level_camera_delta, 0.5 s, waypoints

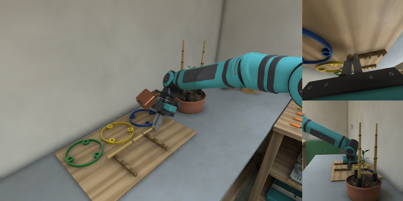R 5 545 709, -40 82 -41, 71 0 -70, 7. Base. Camera 590, -1 50 87, 100 3 0

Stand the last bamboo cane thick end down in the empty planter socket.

R556348557543499457493
